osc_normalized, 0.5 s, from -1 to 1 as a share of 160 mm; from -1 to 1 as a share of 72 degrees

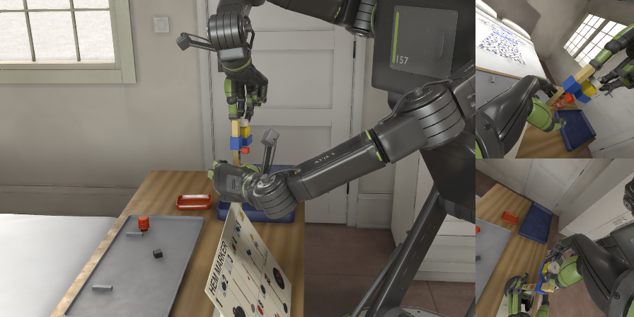R 458 -158 372, 5 1 -100, -83 -56 -4, 38, tips 15 20 125, 24 73 125, 6 73 125, -10 40 66, -21 39 59. L 481 -130 271, -69 -68 -24, -70 72 -2, 54, tips 15 -13 124, 24 -81 125, 7 -81 125, -10 -40 66, -21 -39 59. Base. Camera 1097 785 712, -52 -78 -35, -83 56 -3

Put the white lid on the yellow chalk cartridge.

[-0.231, -0.130, 0.048, -0.008, -0.056, 0.100, -0.11, 0.001, -0.044, 0.000, 0.000, 0.054, 0.007, 0.000, 0.051, 0.006, 0.000, 0.000, 0.000, 0.000, 0.000, 0.000, 0.000, 0.000, 0.000, 0.000, 0.000, 0.000, -0.11, 0.000, 0.000, 0.000, 0.000, 0.000, 0.000, 0.000, 0.000, 0.000, 0.000, 0.000, 0.000, 0.000, 0.000, 0.000, 0.000, 0.000, 0.000]
